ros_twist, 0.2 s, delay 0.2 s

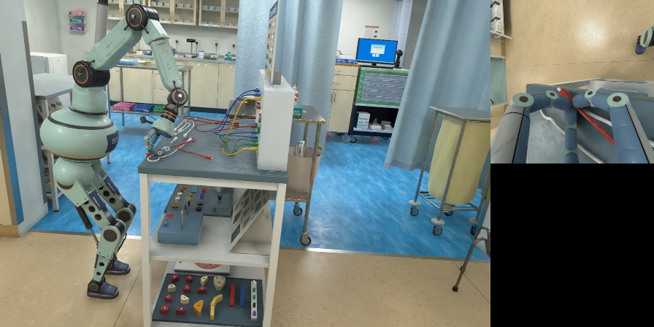R 316 -316 866, -32 -48 -82, 46 68 -57, 6, tips 0 -12 129, 10 4 133, -10 3 132. Base. Camera 658 -1708 1336, 2 94 -33, 100 0 7

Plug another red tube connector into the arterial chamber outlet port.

twist: {linear: {x: 0.013, y: 0.013, z: 0.079}, angular: {x: 0.00, y: 0.00, z: 0.00}}
gripper: {position: 0.000}
thumb: {thumb_x: 0.000, thumb_y: -0.005, thumb_z: 0.007}
index: {index_x: 0.007, index_y: 0.005, index_z: 0.012}
middle: {middle_x: -0.009, middle_y: 0.002, middle_z: 0.009}
cmd_vel: {linear: {x: 0.000, y: 0.000}, angular: {z: 0.00}}
